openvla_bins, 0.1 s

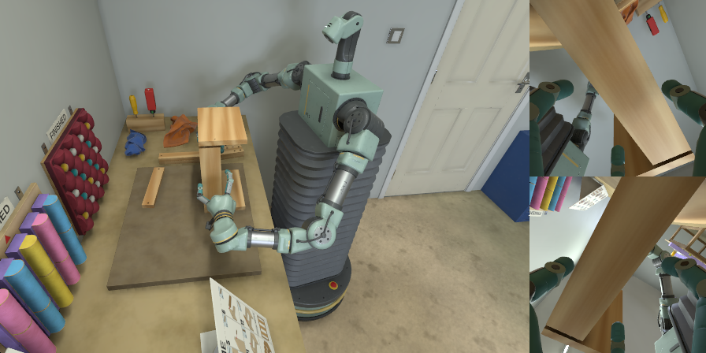R -217 -155 1314, 13 63 -77, 99 -1 16, 107, tips 0 -62 146, 53 31 147, -53 31 147. L -163 32 1083, -21 -62 76, -97 6 -22, 108, tips 0 62 147, 54 -31 147, -53 -31 147. Base. Camera 900, 6 -78 -63

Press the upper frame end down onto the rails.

128 128 128 128 128 128 192 128 128 128 128 128 128 128 128 128 128 128 128 128 128 128 193 128 128 128 128 128 128 128 128 128 128 128 128
